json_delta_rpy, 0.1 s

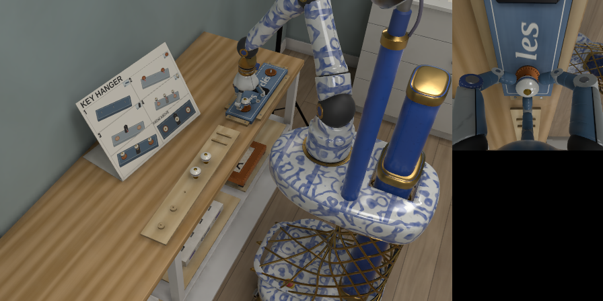R 430 -171 42, 1 0 -100, -87 50 -1, 40, tips 0 -28 133, 24 14 133, -24 14 133. Base. Camera -153 1157 1265, 31 -63 -71, -89 -45 1

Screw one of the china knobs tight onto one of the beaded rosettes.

{"arm": {"rotation": {"roll": 0.0, "pitch": 0.0, "yaw": -0.3}, "grip": 0.27, "thumb": {"thumb_x": 0.0, "thumb_y": 1.7, "thumb_z": -0.1}, "index": {"index_x": -1.2, "index_y": -0.6, "index_z": 0.1}, "middle": {"middle_x": 1.3, "middle_y": 0.2, "middle_z": 0.1}}}
